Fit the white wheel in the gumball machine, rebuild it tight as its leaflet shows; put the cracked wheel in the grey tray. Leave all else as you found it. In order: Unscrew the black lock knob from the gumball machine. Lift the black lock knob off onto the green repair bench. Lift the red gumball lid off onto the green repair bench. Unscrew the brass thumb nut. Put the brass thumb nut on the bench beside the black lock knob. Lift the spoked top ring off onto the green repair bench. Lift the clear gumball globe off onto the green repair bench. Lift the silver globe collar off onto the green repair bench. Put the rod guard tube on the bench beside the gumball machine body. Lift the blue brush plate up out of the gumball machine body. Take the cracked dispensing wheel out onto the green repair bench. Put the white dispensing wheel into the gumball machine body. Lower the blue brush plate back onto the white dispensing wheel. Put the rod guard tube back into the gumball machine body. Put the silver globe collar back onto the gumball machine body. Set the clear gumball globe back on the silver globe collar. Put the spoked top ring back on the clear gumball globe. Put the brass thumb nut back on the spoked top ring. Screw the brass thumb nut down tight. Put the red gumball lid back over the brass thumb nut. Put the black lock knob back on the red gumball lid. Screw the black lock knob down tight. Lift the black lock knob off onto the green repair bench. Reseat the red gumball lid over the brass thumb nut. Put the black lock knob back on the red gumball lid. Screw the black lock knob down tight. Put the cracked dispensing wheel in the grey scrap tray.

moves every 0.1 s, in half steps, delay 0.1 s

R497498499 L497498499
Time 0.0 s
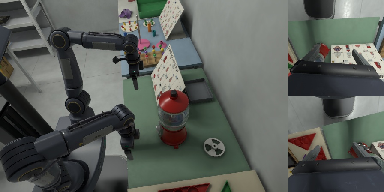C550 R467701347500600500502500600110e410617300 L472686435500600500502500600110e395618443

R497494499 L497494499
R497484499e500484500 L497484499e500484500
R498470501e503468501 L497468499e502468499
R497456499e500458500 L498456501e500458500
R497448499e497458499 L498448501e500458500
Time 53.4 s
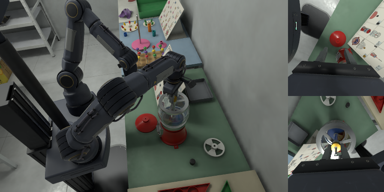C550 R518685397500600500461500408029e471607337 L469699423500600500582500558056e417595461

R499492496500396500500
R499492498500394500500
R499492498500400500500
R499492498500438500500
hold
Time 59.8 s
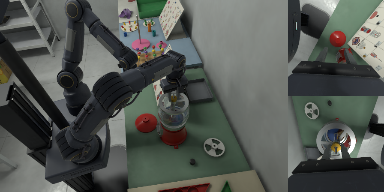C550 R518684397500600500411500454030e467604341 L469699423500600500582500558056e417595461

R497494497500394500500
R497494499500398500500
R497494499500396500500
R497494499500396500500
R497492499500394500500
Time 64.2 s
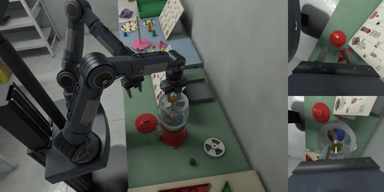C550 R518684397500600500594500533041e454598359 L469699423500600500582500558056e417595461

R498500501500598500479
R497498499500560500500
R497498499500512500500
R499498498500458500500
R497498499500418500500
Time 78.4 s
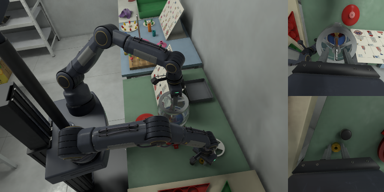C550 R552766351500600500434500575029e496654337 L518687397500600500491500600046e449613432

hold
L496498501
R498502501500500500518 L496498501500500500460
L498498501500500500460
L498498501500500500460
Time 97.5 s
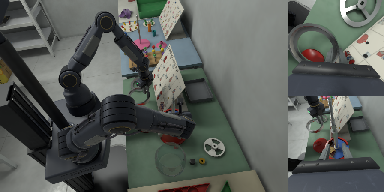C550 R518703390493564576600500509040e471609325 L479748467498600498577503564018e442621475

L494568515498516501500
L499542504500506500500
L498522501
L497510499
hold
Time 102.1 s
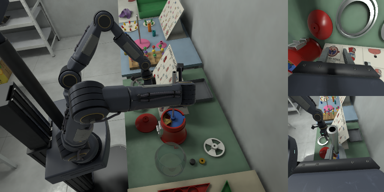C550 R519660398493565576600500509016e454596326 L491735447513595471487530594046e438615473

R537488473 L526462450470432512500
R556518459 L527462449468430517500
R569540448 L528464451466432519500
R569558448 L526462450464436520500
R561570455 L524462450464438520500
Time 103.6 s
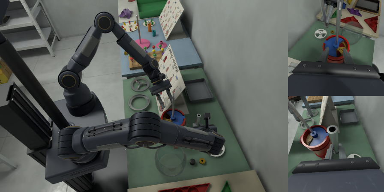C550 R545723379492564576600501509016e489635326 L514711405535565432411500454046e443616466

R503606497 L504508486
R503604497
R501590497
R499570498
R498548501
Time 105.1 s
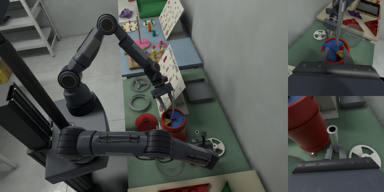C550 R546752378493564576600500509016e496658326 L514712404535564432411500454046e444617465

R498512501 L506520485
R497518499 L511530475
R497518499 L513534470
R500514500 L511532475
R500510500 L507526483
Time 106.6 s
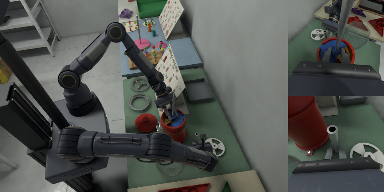C550 R547758378493564577600500509030e496664326 L519724396535564432411500454027e453627463

hold
hold
hold
hold
hold
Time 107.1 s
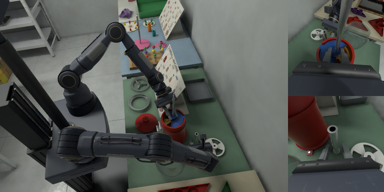C550 R547758378493564577600500509040e496664326 L519724396535564432411500453027e453627464

hold
hold
hold
R499486490 L498480501
R499474477e499482498 L498458501
R500458460e496470489 L498430501
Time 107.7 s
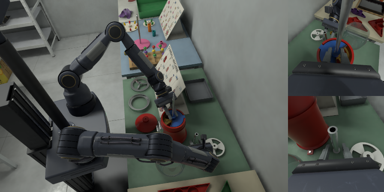C550 R547756377493564577600500509040e496663326 L519721396535564432412499453027e452626463

R501448453500500500508 L498412501
R500444454 L498402501
R496442463 L498398501
R490436482 L498396501
R483430499 L498398501
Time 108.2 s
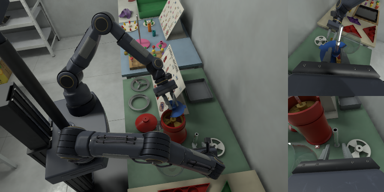C550 R547740365493564577600500509048e493649320 L519694396536565432412500453027e439607455

R471422516 L498400501
R460418526 L498400501
R447424532 L496402501
R441434538 L497406503
R432442543 L494420515
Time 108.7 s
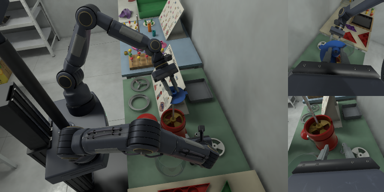C550 R536721372493564577600500509048e484627321 L519668396536565432412500453027e427597451

R426454545 L490442528
R433468545 L483466552
R443480544 L478484575
R459496547498500501500 L474496595
R475510546 L472500600
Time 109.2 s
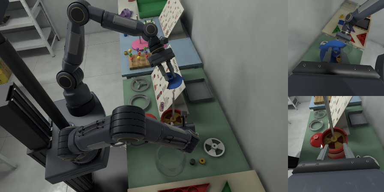C550 R520714384493564576600500509048e477616323 L514660412536564432412500453027e420595456

R485516539 L472500606
R492514526 L472498600
R496508512 L476498586
L480500568
L485500545
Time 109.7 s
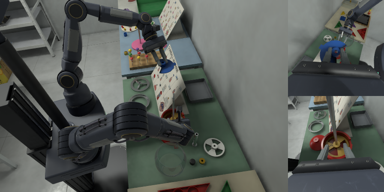C550 R518717391493564576600500509048e478617325 L508660437536564432412499453027e414595464

R499498498 L492498526
L495498510
hold
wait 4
L498498501499500498500
R499500498
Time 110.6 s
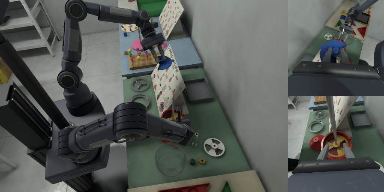C550 R518717390493564576600500509048e478617325 L507660440535564432412499453027e413595465

hold
hold
R498498501
R497500503 L497498499
R497508509
R497518518
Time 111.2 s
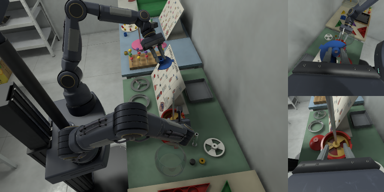C550 R518718391493564576600500509048e479618325 L507660440536564432412500453027e413595465

R496528527
R496534533
R497532528
R495526518
R497520509
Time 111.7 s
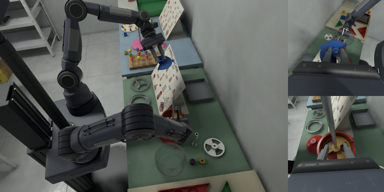C550 R518726398493564576600500509048e484624329 L507660440536564432412500453027e413595465

R497514505
R499506503
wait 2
R497498499500500500460
R497498499500500500460
R498498501500500500460
hold
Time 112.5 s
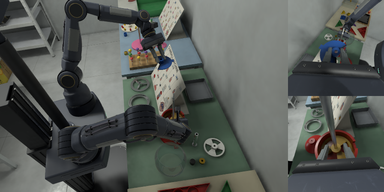C550 R518728399493564576600500509048e485626329 L507660440536564432412500453027e413595465

hold
R497500499502500499463
hold
hold
hold
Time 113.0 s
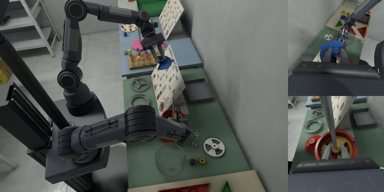C550 R518728399493564576600500509029e485626329 L507660440536564432412500453027e413595465

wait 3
R497482499
R497460499
R498432501
R498414501
R497402499
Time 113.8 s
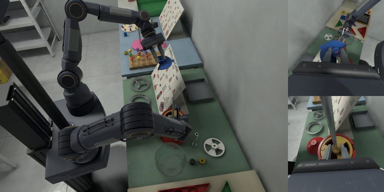C550 R518718399493564577600500509029e479617329 L507660440536564432412500453027e413595465

R497402499
R498400501
R499400498
R499400498
R499402498
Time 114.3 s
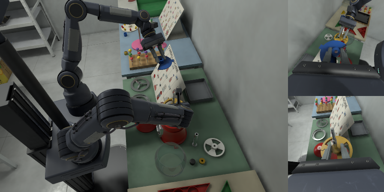C550 R518691399493564577600500509029e465603328 L507660440536564432412500453027e413595465

R497400499
R497402499
R496406499
R491418499
R479438492
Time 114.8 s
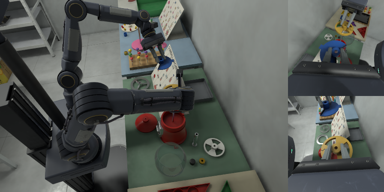C550 R517665399493564576600500509029e454596326 L507660440536564432412500453027e413595465

R461464483
R436486473
R417502464
R405512460
R402520458
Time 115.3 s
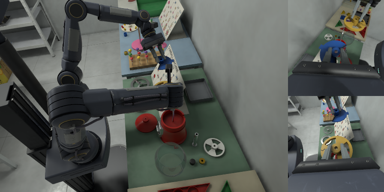C550 R502660392494564577600500508029e437591317 L507660440536564432412500453027e413595465

R407532461
R414546463
R424562468
R432578472
R448590477
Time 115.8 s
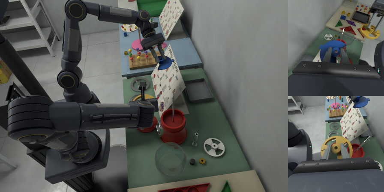C550 R481670383493564577600500509029e425589311 L507660440536564432412500453027e414595465

R463598483
R473604490
R480604492
R482604491497500499500
R483604493
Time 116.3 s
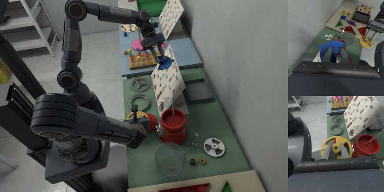C550 R472697379493563577600500509029e441592315 L507660440536564432412500453027e414595465

R483604493e619566509
R485602492e613580503
R483604493
R483604493
R485600492
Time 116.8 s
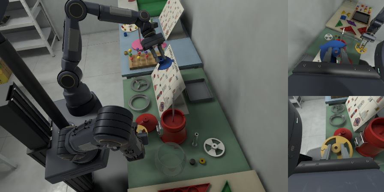C550 R468726378493564576600500509029e471612315 L507660440536564432412500453027e414595465

R485602494
R490584495
R492566496
R497544499
R498526501
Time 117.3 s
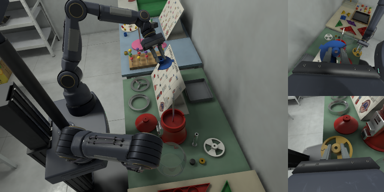C550 R465752376493564576600500509029e488642311 L507660440536564432412500453027e413595465

R498510501
hold
hold
hold
R499506498
R499516498
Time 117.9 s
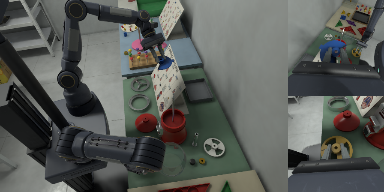C550 R465754376493564576600500509029e489644311 L507660440536564432412500453027e413595465

R497520499
R497520499
R499518498
R500514500498500501519
R498508501
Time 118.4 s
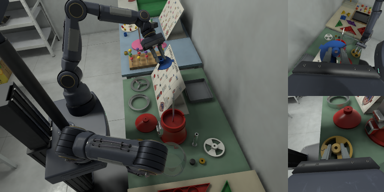C550 R465760376493564576600500509029e491650311 L507660440536564432412500453027e413595465

R498502501
hold
hold
hold
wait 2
R499482496
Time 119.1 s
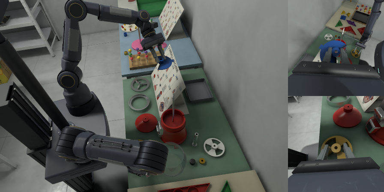C550 R465760376493565576600500509048e491650311 L507660440536564432412500453027e413595465

R499460492
R499434485
R500412481
R499402479
R499400479
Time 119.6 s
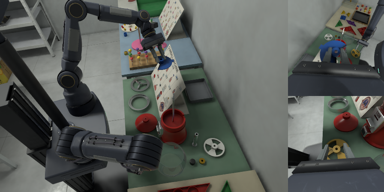C550 R466745372493565576600500509048e482628310 L507660440536564432412500453027e414595465

R505414482
R514426485500502500500
R534442489498508501500
R558454491498514501500
R584466492496518501500
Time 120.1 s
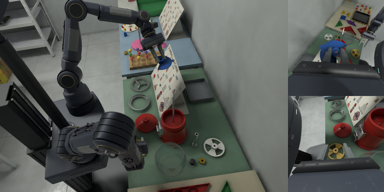C550 R471724368496566575600500504048e466608313 L507660440536564432412500453027e414595465

R598472491496520501500
R605482493496520499500
R609492492496522499500
R608498490497524499500e524512522
R608500490497524499500e526516521
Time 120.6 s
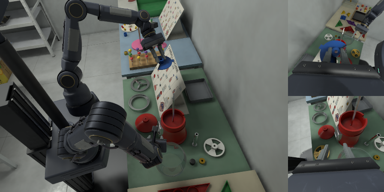C550 R499719366510569572599501485048e466606318 L507660440536564432412500453027e414595465

R608500490499522498500e526520517
R608500490499522498500
R606502490499524498500
R608506490499524498500
R606518490501524497500
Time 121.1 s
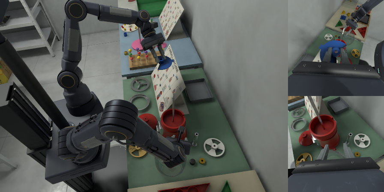C550 R529720363525569568594500465048e474613323 L507660440536564432412500453027e413595465

R602532490503526497500
R596548490503528497500
R584562492504526494500
R573576491504524494500
R561580495505522496500
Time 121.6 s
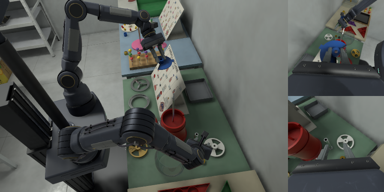C550 R555732361541566562583500445048e487631323 L507660440536564432412500453027e413595465

R551574508503516497500
R542562520501512497500
R531544524
R520526521
R508510512
